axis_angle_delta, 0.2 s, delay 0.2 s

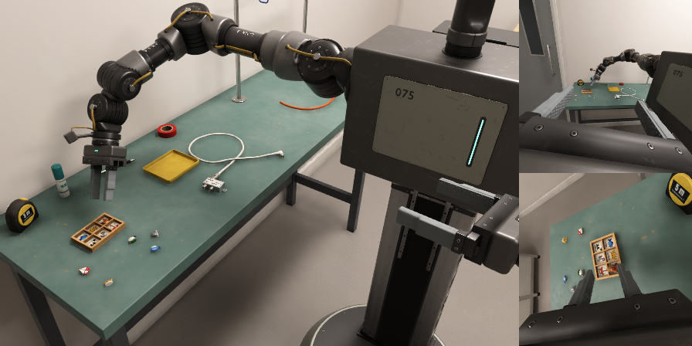R 430 -654 930, 52 28 -81, 6 -95 -29, 42. L 402 72 1228, -14 -99 -7, -98 15 -15, 110. Camera 907 156 1600, -67 -47 -58, -58 82 0

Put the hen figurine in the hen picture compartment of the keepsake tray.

right position: -2.9 -1.6 4.3; rotation: -0.25 -0.91 -0.33 0.1; gripper: 5.0
left position: -0.1 0.0 0.0
